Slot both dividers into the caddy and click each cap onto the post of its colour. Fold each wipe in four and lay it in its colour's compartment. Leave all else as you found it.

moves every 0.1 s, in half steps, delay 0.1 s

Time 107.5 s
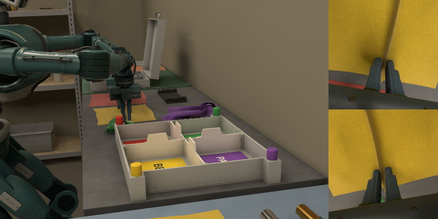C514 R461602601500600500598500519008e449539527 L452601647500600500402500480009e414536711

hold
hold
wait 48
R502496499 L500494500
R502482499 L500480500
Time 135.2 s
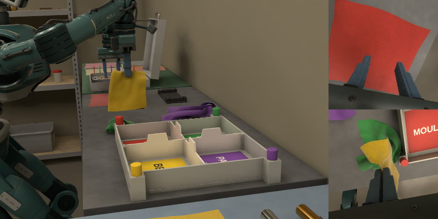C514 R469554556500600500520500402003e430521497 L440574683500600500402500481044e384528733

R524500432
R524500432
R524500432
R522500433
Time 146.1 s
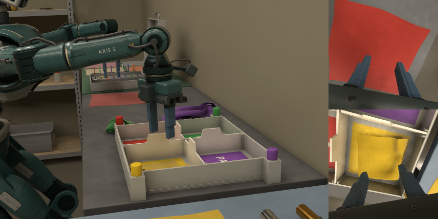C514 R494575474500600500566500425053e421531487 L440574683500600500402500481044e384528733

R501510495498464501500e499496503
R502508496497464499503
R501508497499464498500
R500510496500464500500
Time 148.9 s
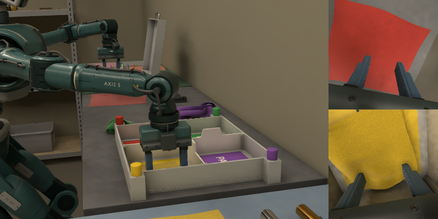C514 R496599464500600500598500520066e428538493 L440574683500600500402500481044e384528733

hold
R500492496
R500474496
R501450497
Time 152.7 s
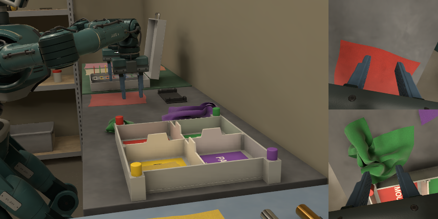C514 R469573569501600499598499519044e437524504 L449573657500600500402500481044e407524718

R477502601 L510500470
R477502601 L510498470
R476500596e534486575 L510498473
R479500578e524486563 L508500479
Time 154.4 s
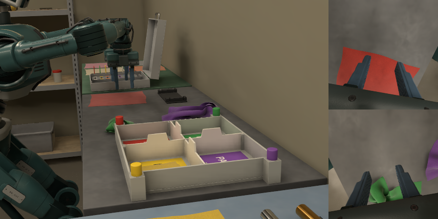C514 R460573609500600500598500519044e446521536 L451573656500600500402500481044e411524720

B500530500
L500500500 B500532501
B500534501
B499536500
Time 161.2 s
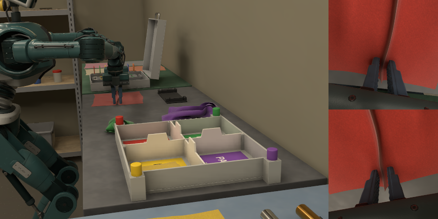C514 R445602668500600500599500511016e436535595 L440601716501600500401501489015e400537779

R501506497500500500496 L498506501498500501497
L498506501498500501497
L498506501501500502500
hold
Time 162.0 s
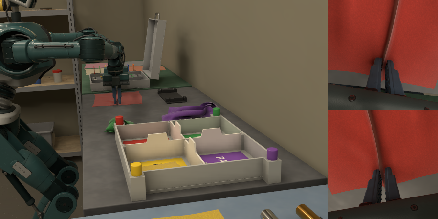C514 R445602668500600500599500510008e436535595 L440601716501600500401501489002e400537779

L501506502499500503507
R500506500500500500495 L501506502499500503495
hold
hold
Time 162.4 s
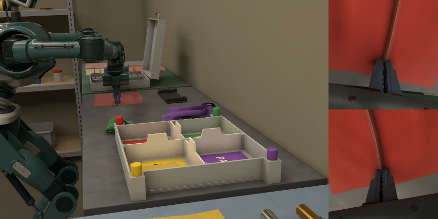C514 R445602668500600500599500510002e436535595 L440601716500600500401500489002e400537779

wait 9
R500494500 L498494501
R502480499 L498482501
R503462498 L503464501
R504450500500498500500 L504452500
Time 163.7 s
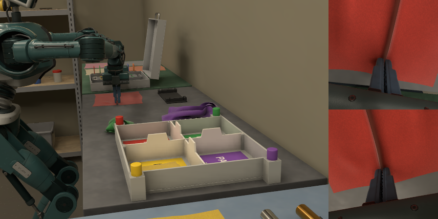C514 R445599668500600500599500510002e436533594 L440598716500600500401500489002e399536780

R513448502500496500500 L508448502500498500500
R521450504500496500500 L514450503500496500500
R526452505500496500500 L516452504500494500500
R526452505498494501500e501472513 L518450503502494499500
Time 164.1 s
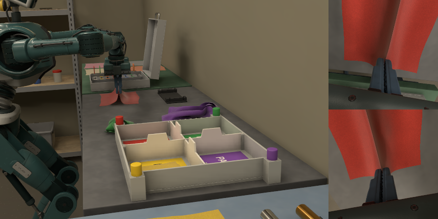C514 R449588668500600500599500513002e436529595 L442587717500600500401500487002e400531779

R526452505500494500500 L518452503502494499500
R526452505500496500500 L521452504500496500500
R526452505500496500500 L520452502500496500500e504470488
R526454505500496500500 L518454503500496500500
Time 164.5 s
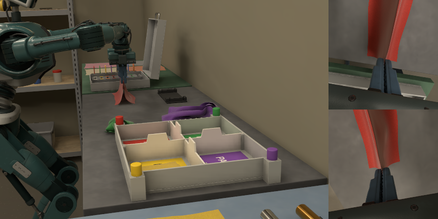C514 R455578669500600500599500516002e436523598 L447576718500600500401500484002e401525777

R521462504500496500500 L514462503500496500500
R515474502500496500500 L511472503
R508486502 L505486501500498500500
hold
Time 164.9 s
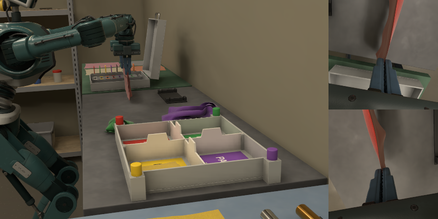C514 R459570670499600500598501519002e436521599 L449569718500600500402500481002e401522775

hold
hold
L500500500
hold
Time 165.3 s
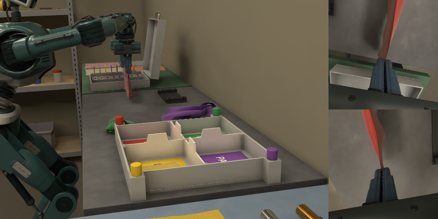C514 R459570670500600500598500519002e436521599 L449569718500600500402500481002e401522776

R500502500
L501500502
hold
hold
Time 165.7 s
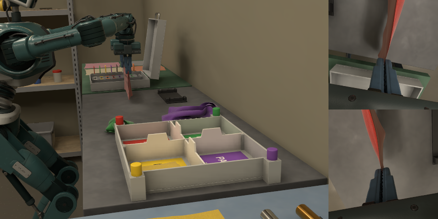C514 R459570670500600500598500519002e436521599 L449569718500600500402500481002e401522776

hold
hold
B500499500
B500496500
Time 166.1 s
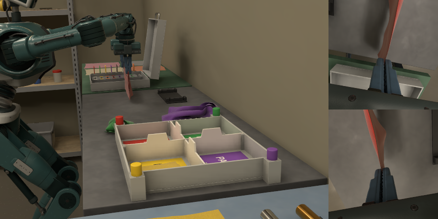C514 R459570670500600500598500519002e436521599 L449569718500600500402500481002e401522775

B500491500
B500486500
B500481500
B500477500
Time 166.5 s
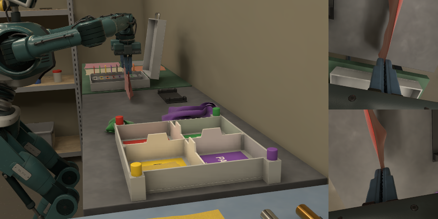C514 R460570666500600500598500519002e437521594 L450569714500600500402500481002e402522770

B501474499
B501471499
B500468500
B500466500
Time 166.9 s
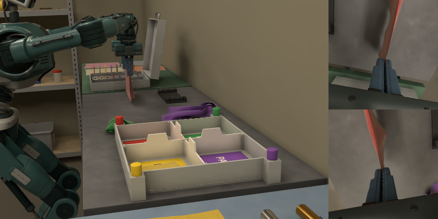C514 R462570654500600500598500519002e440521581 L453569702500600500402500481002e405522758

B500465499
B501464499
B501463500
B501462500
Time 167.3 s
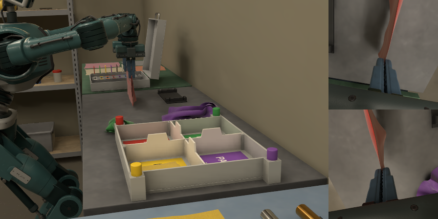C514 R465570639500600500598500519002e443521566 L456569687500600500402500481002e408522742

B500463500
R500500500 B500464499
B500466499
B500468500
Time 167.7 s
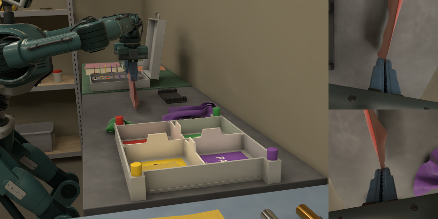C514 R468570623500600500598500519002e446521550 L459569671500600500402500481002e412522727

B500470500
B501473500
B501477500
B500481500
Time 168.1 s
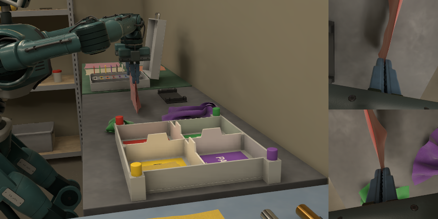C514 R471570610500600500598500519002e448521539 L462569658500600500402500481002e414522715

B500485499
B500489499
L500500500 B500493500
hold
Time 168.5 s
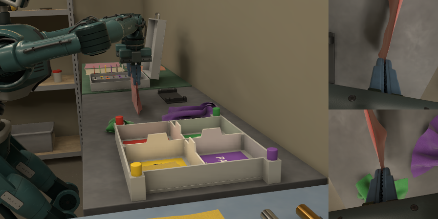C514 R472570604500600500598500519002e449521533 L463569652500600500402500481002e415522710

hold
hold
hold
R495504499 L495506499
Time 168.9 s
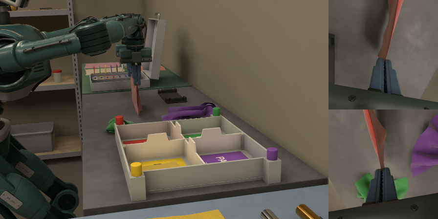C514 R472570604500600500598500519002e449521533 L463569652500600500402500481002e415522710

R486510497 L486512497
R478518495 L477518497
R474522495 L474522495
R469524495 L471524494
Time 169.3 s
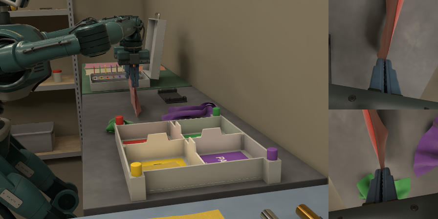C514 R469573603500600500598500519002e449523531 L460572651500600500402500481002e414524712

R469526495 L469524495
R471526494 L469526495
R471524494 L471526494
R471524494 L471526494
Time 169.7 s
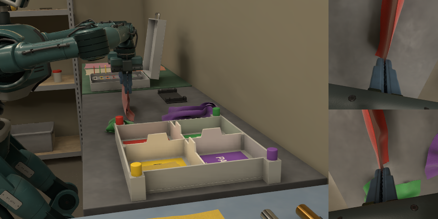C514 R462578602500600500598500519002e448525528 L453577650500600500402500481002e413527714

R471526494 L469526495
R471526494 L471524494
R471526494 L472524496
R473524493 L472524496
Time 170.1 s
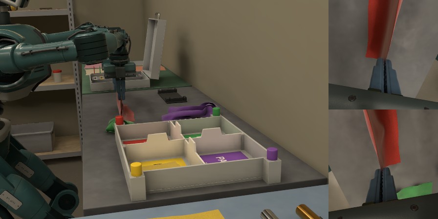C514 R456584601500600500598500519002e448528526 L447583649500600500402500481002e411529716

R473526493e498504492 L471526494
R471526494 L471526494
R471526494 L472526496e496504505
R474526495 L472528496
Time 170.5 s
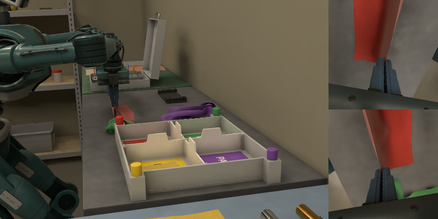C514 R450590600500600500598500519002e448529525 L441588648500600500402500481002e410531717

R475528494 L474528495
R475528494 L474528495
R474528495 L474528495
R474528495 L472528496
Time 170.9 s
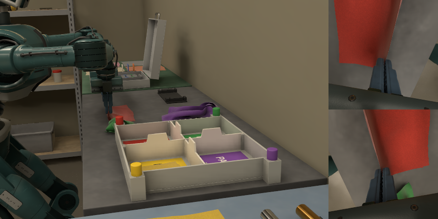C514 R444596599500600500598500519002e448533524 L435594647500600500402500481002e410534718

R474526495 L472526496
R478518495 L477516497
R482510497 L482510497
R489504497 L490506499501500502500
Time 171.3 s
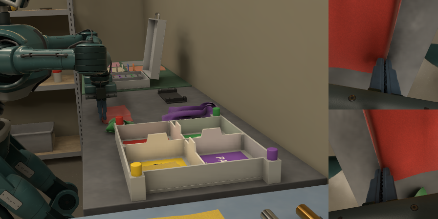C514 R439600598500600501598500519002e448535524 L430599646501600499402500481002e409536718

hold
hold
hold
R497500499500500500512 L496498500500500500512
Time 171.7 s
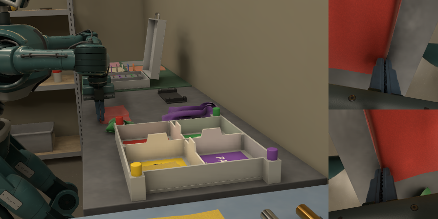C514 R438600597500600501598500519002e448535524 L429599645500600500402500481002e410537718

R492500498500500500524 L492498498500500500524
R489498497 L489498497
R486498497500500500529 L486498497500500500531
R485496498 L485498498
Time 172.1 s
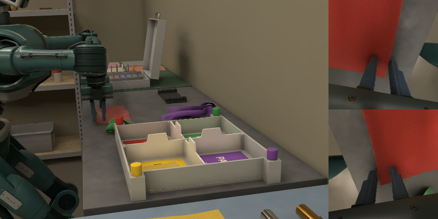C514 R436600597500600501598500519033e447535523 L427599645500600500402500481031e410537718

R482496497 L482496497
R482496497 L482494497
R482494497 L482494497
R481488495 L481490495
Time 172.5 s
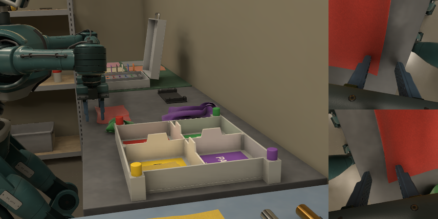C514 R432599596500600501598500519044e447535523 L423598644500600500402500481044e409536718

R481484495 L481484495
R487490498 L487488498
hold
hold
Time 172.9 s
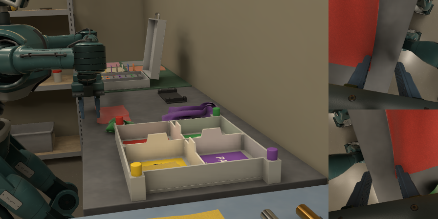C514 R429597596500600501598500519044e447534523 L420596644500600500402500481044e409535718

R500500500
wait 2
R503484501 L501492502
R505466501e498474504 L502482503
R509450504 L503472505
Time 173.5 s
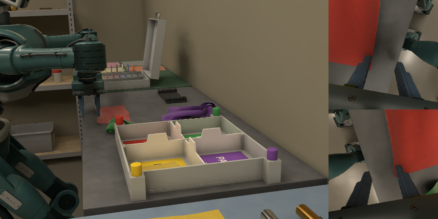C514 R430594596500600501598500519044e447531523 L420594644500600500402500481044e409534719

R513444506500502500500 L507466508
R512456509498514501500 L508466509
R509470515498528501500 L507468512
R510482520500536500500 L509470515
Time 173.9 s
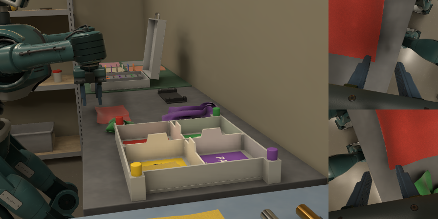C514 R432584598500600500600500508044e447526525 L422587646500600500402500481044e407531720

R508488521500536500503 L511474522
R509492523500536500500 L511480526
R509492523501536502500 L513486529e476490519
R508490521501536502500 L515490533e475494520
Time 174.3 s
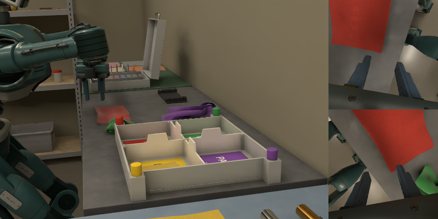C514 R434582603500600500598500481047e449524529 L424582652500600500402500481044e403528724

R508490521500536500500 L516492535e473496521
R507490524500536500500 L516492535
R508492521500536500500 L516492535
R508490521500536500500e502484520 L516492535
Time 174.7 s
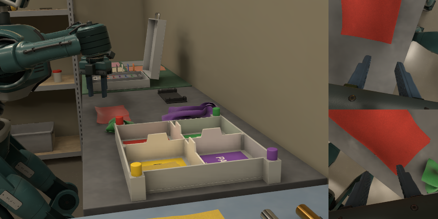C514 R436579608500600500588500452047e449522534 L428580660500600500402500481044e397528728

R508490521500536500500e501480521 L515492536
R507490524500534500500 L515492536
R508492521501536502500 L516492535
R508490521501536502500 L516490535500500500500
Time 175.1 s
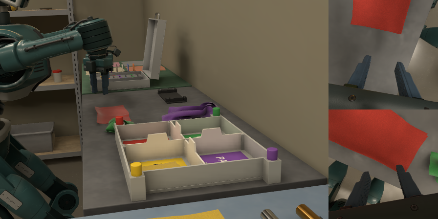C514 R438578612500600500574500432047e450519538 L431579667500600500402500481044e392528732

R508490521500536500503 L516492535
R509490523500536500500 L515492536
R508492521500534500500 L515492536
R508492521500534500500 L516492535
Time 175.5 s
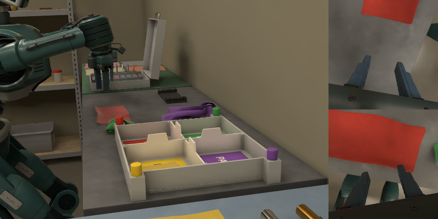C514 R440575617500600500553500415050e450517543 L434577675500600500402500481044e388529734

R508490521500536500500 L516492535
R508490521500536500500 L516492535
R508490521500534500500 L515492533
R506494517501528502500 L512494528
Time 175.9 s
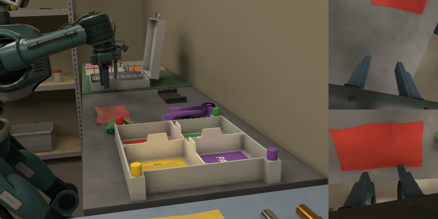C514 R441573621500600500528500404050e450515547 L438575683500600500402500481044e385529735

R506496513501520502500 L508494521
R504498507500510500500
L501500502
R500500500500500500500
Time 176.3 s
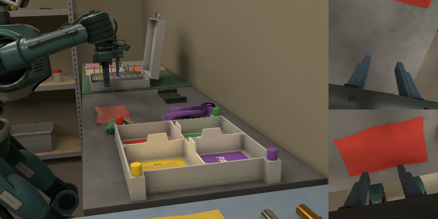C514 R442573623500600500519500402050e450515549 L439574685500600500402500481044e384529736

hold
R500502500
R501512502 L500500500
R504528502500500500503e502506503
R508544502
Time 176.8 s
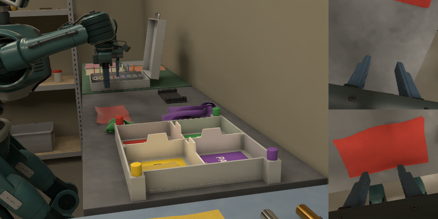C514 R442576624500600500519500402053e450516549 L439574685500600500402500481044e384529736

R509554504
R509560504
R509562504
R508562502
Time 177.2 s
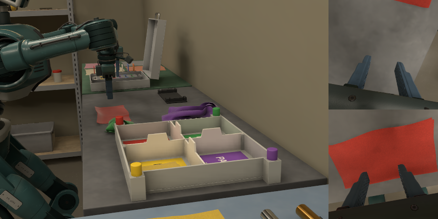C514 R444588624500600500519500402053e452522551 L439574685500600500402500481044e384529736

R505560501
R503548501
R500536500
R498522501
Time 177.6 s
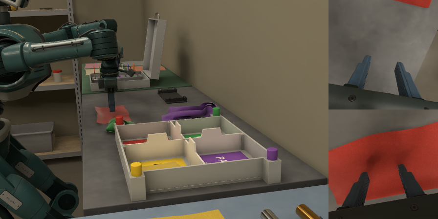C514 R445599624500600500519500402053e452528552 L439574685500600500402500481044e384529736

R500512500
R500508500
R500508500
R500510500e500498500
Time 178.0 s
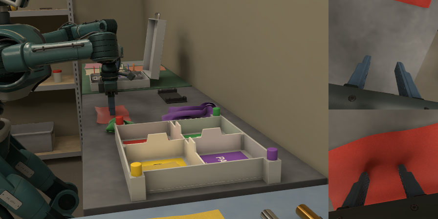C514 R445601624500600500519500402053e453530552 L439574685500600500402500481044e384529736

R500510500
hold
hold
R500506500500500500497
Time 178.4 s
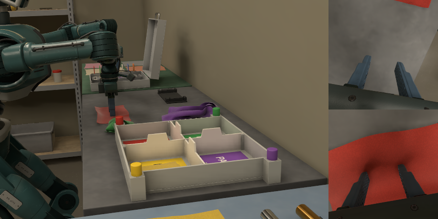C514 R445602624500600500519500402053e453529553 L439574685500600500402500481044e384529736

hold
hold
hold
R500506500503500501496
hold
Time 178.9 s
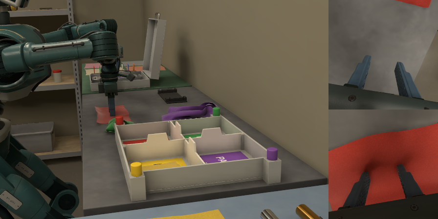C514 R445602624500600499519499402046e453529553 L439574685500600500402500481044e384529736

R500506500501500502495
hold
hold
hold
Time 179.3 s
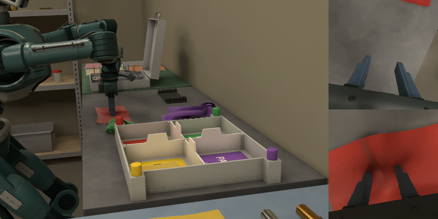C514 R445602624500600499519499402041e453529553 L439574685500600500402500481044e384529736

R499506503503500501496
hold
R498506501503500501496
hold
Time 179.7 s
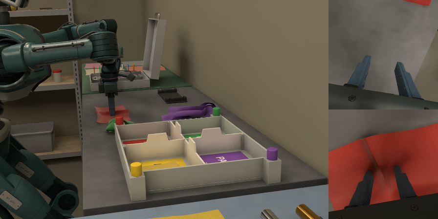C514 R445602624500600500519500402034e453529552 L439574685500600500402500481044e384529736

R500506500500500500496
hold
R499506503501500502496
hold
